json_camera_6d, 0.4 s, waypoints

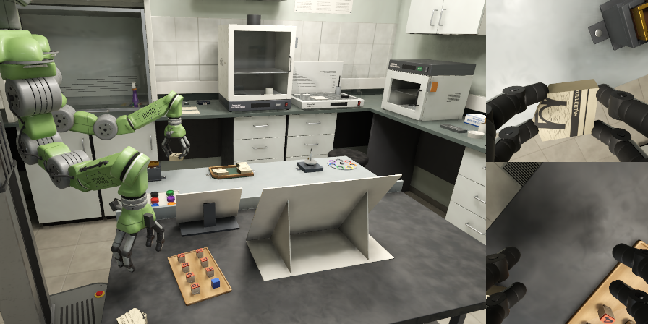R -270 243 863, -3 93 38, 49 -32 81, 79, tips 18 -48 147, 18 47 147, -18 47 147, -18 -47 147. L -314 -35 1543, -2 93 37, -98 -9 15, 38, tips 18 31 146, 18 -24 146, -18 -32 146, -18 29 146. Base. Camera 637, 2 -93 -37
{"right": {"position": [-0.270, 0.243, 0.863], "rotation": [-0.871, -0.205, 0.446, 0.490, -0.316, 0.812], "gripper": 0.079, "thumb": [0.018, -0.048, 0.147], "index": [0.018, 0.047, 0.147], "middle": [-0.018, 0.047, 0.147], "ring": [-0.018, -0.047, 0.147]}, "left": {"position": [-0.314, -0.035, 1.543], "rotation": [-0.175, 0.359, -0.917, -0.984, -0.085, 0.155], "gripper": 0.038, "thumb": [0.018, 0.031, 0.146], "index": [0.018, -0.024, 0.146], "middle": [-0.018, -0.032, 0.146], "ring": [-0.018, 0.029, 0.146]}, "base": [0.000, 0.000, 0.000]}

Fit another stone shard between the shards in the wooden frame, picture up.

{"right": {"position": [-0.249, 0.330, 0.725], "rotation": [-0.583, -0.310, 0.751, 0.812, -0.201, 0.547], "gripper": 0.079, "thumb": [0.018, -0.048, 0.147], "index": [0.018, 0.048, 0.147], "middle": [-0.018, 0.047, 0.147], "ring": [-0.018, -0.047, 0.147]}, "left": {"position": [-0.315, -0.035, 1.543], "rotation": [-0.175, 0.359, -0.917, -0.984, -0.085, 0.155], "gripper": 0.023, "thumb": [0.018, 0.017, 0.143], "index": [0.018, -0.005, 0.139], "middle": [-0.018, -0.011, 0.140], "ring": [-0.018, 0.012, 0.141]}, "base": [0.000, 0.000, 0.000]}
